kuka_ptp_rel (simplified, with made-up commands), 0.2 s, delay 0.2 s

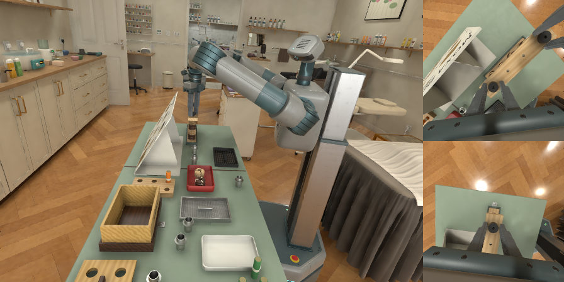R joints 112 32 -101 95 -72 90 -43, 619 -163 176, 0 0 -100, -97 -25 0, 36. L joints 119 15 -108 96 117 -78 51, 574 11 175, 0 0 -100, -38 -92 0, 36. Torso joints 537. Base. Camera 276 1200 580, 14 -90 -42, -98 -19 9

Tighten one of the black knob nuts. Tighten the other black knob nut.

R: PTP_REL {A1 0.03, A2 -0.06, A3 0.00, A4 -0.01, A5 0.03, A6 0.09, A7 -0.34}
L: PTP_REL {A1 -0.07, A2 0.05, A3 0.07, A4 0.00, A5 -0.09, A6 -0.06, A7 0.02}
